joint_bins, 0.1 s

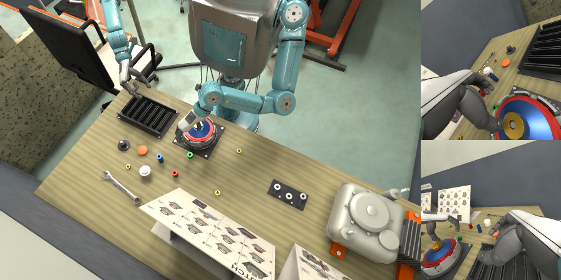R joints 56 76 -65 121 76 -20 60, 477 -193 176, 0 79 -62, 100 0 0, 28, tips 15 17 124, 15 76 125, 6 43 74. L joints 53 19 -51 104 29 -83 32, 531 46 104, 0 0 -100, -90 43 0, 66, tips 8 -5 123, 24 -86 125, 6 -86 126. Torso joints 263. Base. Camera 897 343 977, -39 -21 -90, -47 88 -1

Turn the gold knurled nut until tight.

128 128 128 128 128 128 128 74 128 128 128 128 128 128 128 128 128 128 126 127 127 126 127 129 164 129 127 128 128 128 128 128 128 128 128 128 128 128
